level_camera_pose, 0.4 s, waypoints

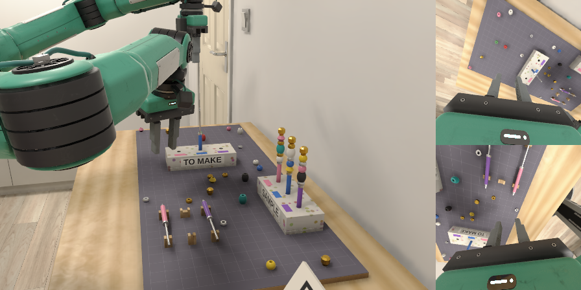R -114 293 780, -10 98 15, -79 1 -61, 30. L -74 164 1173, 0 100 -1, 48 -1 -88, 32. Base. Camera 450, 0 35 94, 100 0 0
R472573445490598515421501439030 L482541543500600499548499412032 B500500500

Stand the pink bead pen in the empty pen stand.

R473576431482591536411501454030
